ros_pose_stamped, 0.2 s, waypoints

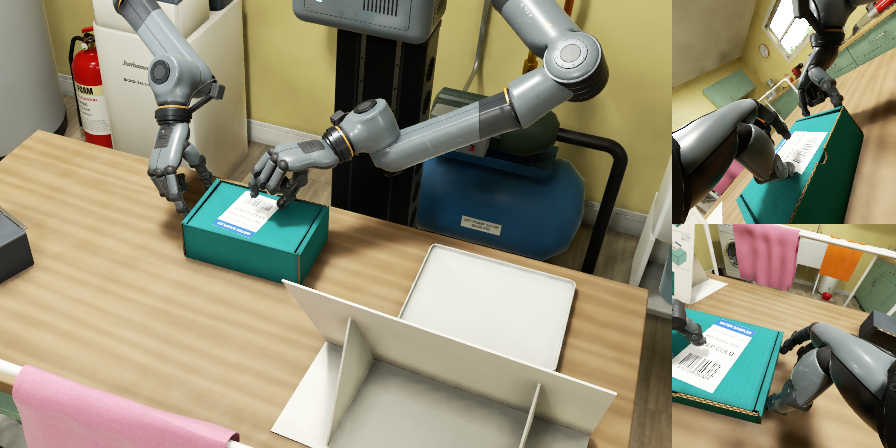R 525 -151 71, 1 43 -90, 99 -11 -4, 46, tips 15 4 123, 27 89 125, 6 44 75, -13 40 67. L 506 -14 104, 38 -35 -86, -61 60 -52, 20, tips 11 -20 123, 26 -69 125, 6 -44 75, -13 -40 67. Base. Camera 1552 479 1001, -73 -25 -64, -36 93 3
right_pose: {position: {x: 0.5248, y: -0.1511, z: 0.0706}, orientation: {x: -0.730, y: -0.648, z: -0.150, w: 0.160}}
right_gripper: {position: 0.0458}
right_thumb: {thumb_x: 0.0152, thumb_y: 0.0042, thumb_z: 0.1233}
right_index: {index_x: 0.0274, index_y: 0.0890, index_z: 0.1253}
right_middle: {middle_x: 0.0056, middle_y: 0.0439, middle_z: 0.0749}
right_ring: {ring_x: -0.0131, ring_y: 0.0405, ring_z: 0.0670}
left_pose: {position: {x: 0.5056, y: -0.0144, z: 0.1041}, orientation: {x: -0.372, y: 0.889, z: -0.244, w: 0.111}}
left_gripper: {position: 0.0204}
left_thumb: {thumb_x: 0.0110, thumb_y: -0.0195, thumb_z: 0.1230}
left_index: {index_x: 0.0255, index_y: -0.0689, index_z: 0.1248}
left_middle: {middle_x: 0.0056, middle_y: -0.0439, middle_z: 0.0754}
left_ring: {ring_x: -0.0131, ring_y: -0.0403, ring_z: 0.0671}
base: {forward: 0.0000, left: 0.0000, turn_left: 0.000}

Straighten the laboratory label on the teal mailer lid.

right_pose: {position: {x: 0.5262, y: -0.1486, z: 0.0686}, orientation: {x: -0.724, y: -0.653, z: -0.152, w: 0.164}}
right_gripper: {position: 0.0468}
right_thumb: {thumb_x: 0.0191, thumb_y: 0.0021, thumb_z: 0.1234}
right_index: {index_x: 0.0272, index_y: 0.0893, index_z: 0.1251}
right_middle: {middle_x: 0.0056, middle_y: 0.0439, middle_z: 0.0750}
right_ring: {ring_x: -0.0132, ring_y: 0.0398, ring_z: 0.0663}
left_pose: {position: {x: 0.5054, y: -0.0229, z: 0.0915}, orientation: {x: -0.373, y: 0.887, z: -0.251, w: 0.105}}
left_gripper: {position: 0.0217}
left_thumb: {thumb_x: 0.0254, thumb_y: -0.0188, thumb_z: 0.1245}
left_index: {index_x: 0.0253, index_y: -0.0690, index_z: 0.1249}
left_middle: {middle_x: 0.0056, middle_y: -0.0441, middle_z: 0.0750}
left_ring: {ring_x: -0.0133, ring_y: -0.0403, ring_z: 0.0666}
base: {forward: 0.0000, left: 0.0000, turn_left: -0.001}
